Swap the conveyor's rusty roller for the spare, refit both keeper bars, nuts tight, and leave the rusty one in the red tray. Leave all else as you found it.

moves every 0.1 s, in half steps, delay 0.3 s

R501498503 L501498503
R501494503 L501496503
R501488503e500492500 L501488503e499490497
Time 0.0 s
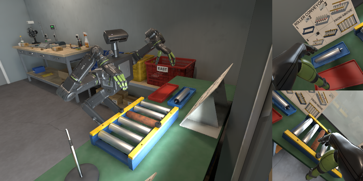C525 R466590461500600500587500450096t515488623i521606624m504606625r487607622l472604602e393593456 L544578513499600500414499550096t515512623i521394624m504394625r487393622l472396602e546549597

R501478503e500482500 L499478502e499478497
R501468503e501474498 L501468503e498468499
R501458503e500464500 L501460503e498462499
R499448502e499454502 L501450503e497456498
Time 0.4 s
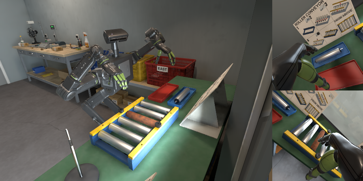C525 R466589461500600500587500450096t515488623i521606624m504606625r487607622l472604602e393592456 L544577513499600500414499550096t515512623i521394624m504394625r487393622l472396602e546548597

R502448501e499452502 L499448502e497454498
R502452501e500456500 L499452502e498456496
R501456503e500460500 L501456503e499458497
R501456503e500462500 L501458503e498458499
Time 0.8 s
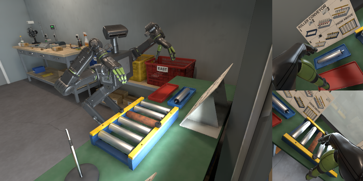C525 R466579461500600500587500450096t515488623i521606624m504606625r487607622l472604602e393584456 L544567513499600500414499550096t515512623i521394624m504394625r487393622l472396602e546540597

R501460503e500464500 L501460503e500460500
R499456502e500464500 L501458503e499460497
R499454502e500460500 L501454503e499458497
R501456503e500462500 L501458503e499458497
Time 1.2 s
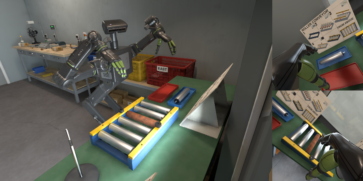C525 R466570461500600500587500450096t515488623i521606624m504606625r487607622l472604602e392574456 L544558513499600500414499550096t515512623i521394624m504394625r487393622l472396602e545531597

R501458503e500462500 L499458502e498458499
R501458503e500464500 L501458503e498460499
R499460504e500464500 L499460504e499460497
R499458504e500464500 L499458504e501460498
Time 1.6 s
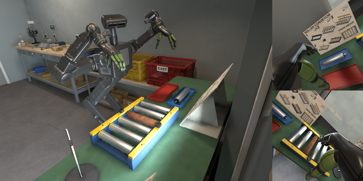C525 R466562460500600500587500450096t515488623i521606624m504606625r487607622l472604602e392565456 L544550513499600500414499550096t515512623i521394624m504394625r487393622l472396602e545522597

R501456503e501462498 L501458503e499458497
R499452502e500460500 L499454502e498456496
R499454502e500458500 L498454503e497456498
R499460504e500462500 L498458503e498460499
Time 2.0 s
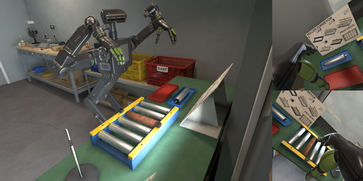C525 R466552461500600500587500450096t515488623i521606624m504606625r487607622l472604602e392556456 L544540513499600500414499550096t515512623i521394624m504394625r487393622l472396602e546514597

R499460504e500466500 L499462504e501462498
R499458504e501464498 L499458504e501460498
R499458502e501464498 L501458503e499458497
R498462503e501470498 L501464503e501460498
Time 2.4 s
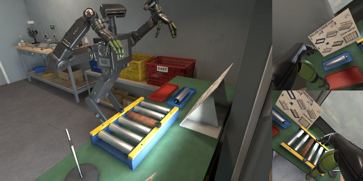C525 R466543460499600500587500450096t515488623i521606624m504606625r487607622l472604602e392547456 L544531513499600500414499550096t515512623i521394624m504394625r487393622l472396602e545504597

R499472504e503478499 L498474503e503468499
R499482504 L498482503e501480498
hold
hold
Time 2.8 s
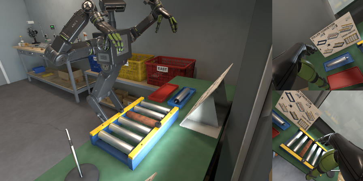C525 R466535460500600500587500450096t515488623i521606624m504606625r487607622l472604602e393539456 L544523513499600500414499550096t515512623i521394624m504394625r487393622l472396602e546496597

hold
hold
hold
hold
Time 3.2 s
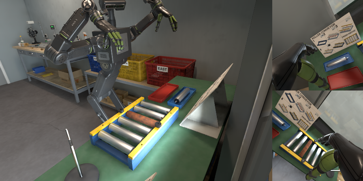C525 R466534460500600500587500450096t515488623i521606624m504606625r487607622l472604602e393538456 L544522513499600500414499550096t515512623i521394624m504394625r487393622l472396602e546493597

R501500503 L499498504
R501502503503502499500
R503504502504504498500
R506508502507504497500
R509512504509504497500
R514514505512506496500e509526494
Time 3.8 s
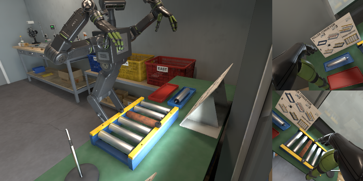C525 R467535460500600501586501449096t515488623i521606624m504606625r487607622l472604602e393538456 L544522513499600500414499550096t515512623i521394624m504394625r487393622l472396602e546493597

R515518506513508495500
R520518506514506493500e518530495
R525522510516506494500e521530495
R530524516518506495500e524532492
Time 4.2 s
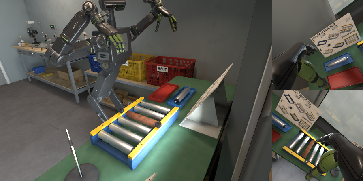C525 R469538461502600508584502446096t515488623i521606624m504606625r487607622l472604602e394541455 L544522513499600500414499550096t515512623i521394624m504394625r487393622l472396602e546493597

R535524519518506495500e530534491
R540524523519506494500e537536491
R546522529521504495500e543534490
R550522537519502496500e550528490
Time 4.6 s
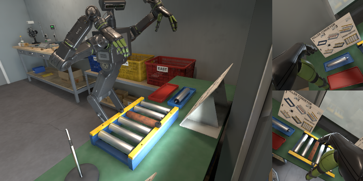C525 R473542462507598518582505443096t515488623i521606624m504606625r487607622l472604602e398547454 L544522513499600500414499550096t515512623i521394624m504394625r487393622l472396602e546493597

R556520543518500498500e556526489
R558518549517500497500e562524491
R559514555516498498500e562516491
R559510562514496500500e566506492
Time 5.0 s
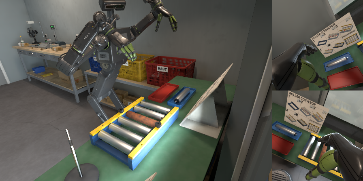C525 R484548468511594533580511442096t515488623i521606624m504606625r487607622l472604602e407554452 L544522513499600500414499550096t515512623i521394624m504394625r487393622l472396602e546493597

R559508569511496502500e569498491
R556508574508496503500e574492495
R553508575505494503500e570486497
R548508579502494504500e570476500
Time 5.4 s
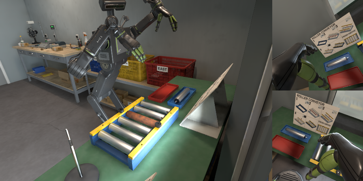C525 R498552480511589544581518445096t515488623i521606624m504606625r487607622l472604602e421557450 L544522513499600500414499550096t515512623i521394624m504394625r487393622l472396602e546493597

R543506580497496505500e574468502
R538508579494496505500e576462506
R531510575491496506500e568454507
R525514570487496505500e564446512
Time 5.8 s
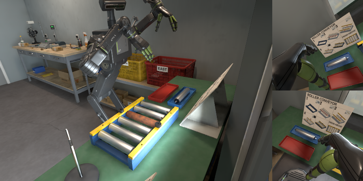C525 R509554495506588548583523448096t515488623i521606624m504606625r487607622l472604602e437554449 L544522513499600500414499550096t515512623i521394624m504394625r487393622l472396602e546493597

R521514562485498504500e559442516
R516518555483500503500e551444518 Le500500500
R511520544482502502500e544444518
R508520534481502504500e540438523
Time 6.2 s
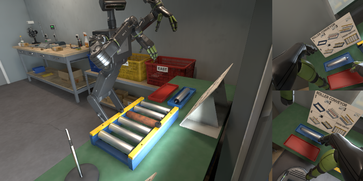C525 R517557510500591542583523449096t515488623i521606624m504606625r487607622l472604602e453543451 L544522513499600500414499550096t515512623i521394624m504394625r487393622l472396602e546493597

R508518527481504504500e536440522
R506518519480504501500e531442526
R505520511480504501500e525448524
R502516504481506499500e519448525
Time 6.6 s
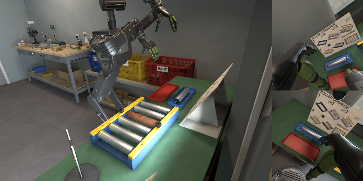C525 R520562519498596529582518446096t515488623i521606624m504606625r487607622l472604602e463531455 L544522513499600500414499550096t515512623i521394624m504394625r487393622l472396602e546493597

R502512501482506498500e516454523
R501510498484506499500e514460522
R502508494484506499500e511466520
R500508493487504498500e508472517
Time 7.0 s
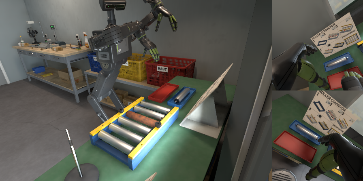C525 R521567521498599515580511441096t515488623i521606624m504606625r487607622l472604602e469519460 L544522513499600500414499550096t515512623i521394624m504394625r487393622l472396602e546493597

R499506494489504498500e504478512
R499502497493502500500
R499500497496502499500e503490507
hold
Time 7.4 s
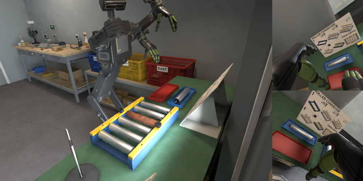C525 R522569519499600504577503437096t515488623i521606624m504606625r487607622l472604602e471511464 L544522513499600500414499550096t515512623i521394624m504394625r487393622l472396602e546493597

hold
hold
hold
hold
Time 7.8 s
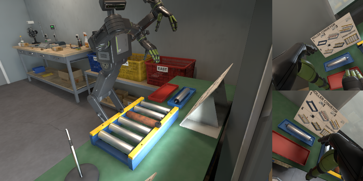C525 R522569518500600500576500435096t515488623i521606624m504606625r487607622l472604602e471508466 L544522513499600500414499550096t515512623i521394624m504394625r487393622l472396602e546493597

hold
R498496503
hold
R498496503
hold
R498498503
hold
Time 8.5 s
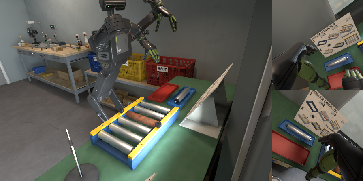C525 R522569518500600500576500435096t515488623i521606624m504606625r487607622l472604602e471508466 L544522513499600500414499550096t515512623i521394624m504394625r487393622l472396602e546493597

B500498500
B500493499
B501485497
R495498497500500500500 B502476495
B502468493
B502461492
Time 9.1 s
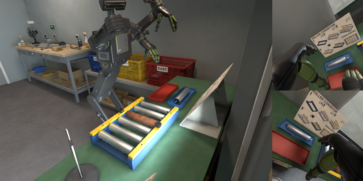C525 R522569518500600500576500435096t515488623i521606624m504606625r487607622l472604602e471508465 L544522513499600500414499550096t515512623i521394624m504394625r487393622l472396602e545493596

B502455491
B503450490
B503445489
B503442489
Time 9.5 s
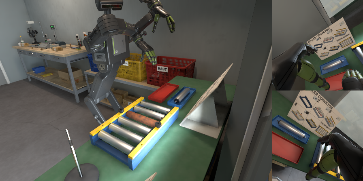C525 R516569507500600500575500434096t515488623i521606624m504606625r487607622l472604602e463508453 L538522502499600500415499552096t515512623i521394624m504394625r487393622l472396602e539493582

B503440488
B503438487
B503439488
B503439488
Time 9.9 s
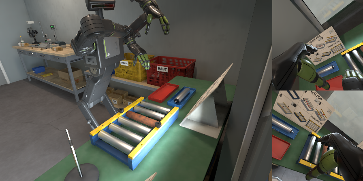C525 R502569482500600500573500432096t515488623i521606624m504606625r487607622l472604602e449508432 L523522476499600500416499555096t515512623i521394624m504394625r487393622l472396602e529493560

B503441488
B503444489
B503449490
B502455491
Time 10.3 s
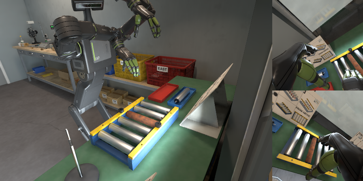C525 R485569456500600500570500429096t515488623i521606624m504606625r487607622l472604602e431508409 L507522449499600500418499558096t515512623i521394624m504394625r487393622l472396602e516493533

B502461492
B502467494
B502475495
B501483497
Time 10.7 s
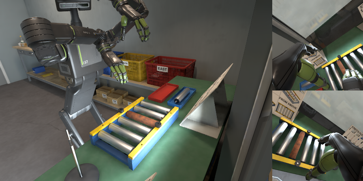C525 R471569435500600501568500427096t515488623i521606624m504606625r487607622l472604602e415508390 L492522427500600501420499560096t515512623i521394624m504394625r487393622l472396602e504493511

B500492498
hold
hold
R500498504
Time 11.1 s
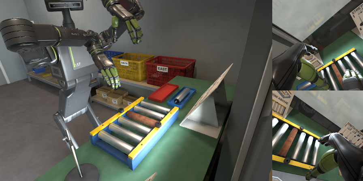C525 R464569425500600500567500426096t515488623i521606624m504606625r487607622l472604602e408508380 L485522417500600501421499561096t515512623i521394624m504394625r487393622l472396602e498493501

hold
hold
hold
hold
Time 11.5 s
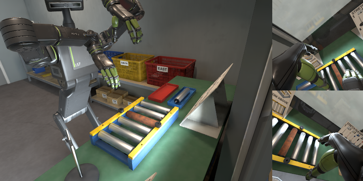C525 R464569426500600500567500426096t515488623i521606624m504606625r487607622l472604602e407508380 L485522418499600500421499562096t515512623i521394624m504394625r487393622l472396602e498493500

hold
hold
E511503
E536512
